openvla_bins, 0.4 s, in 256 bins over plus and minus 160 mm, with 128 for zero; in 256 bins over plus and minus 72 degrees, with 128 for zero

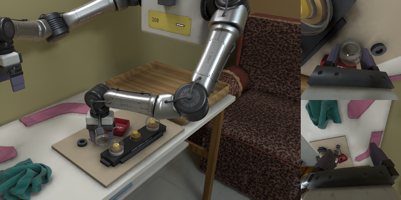R -455 -59 931, -1 88 48, -76 -32 57, 94. L -182 139 1076, -1 88 48, -100 -2 2, 56. Base. Camera 683, 1 -88 -48

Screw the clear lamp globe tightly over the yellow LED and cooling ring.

128 128 128 128 128 128 255 128 122 125 128 128 128 141 128 128 128
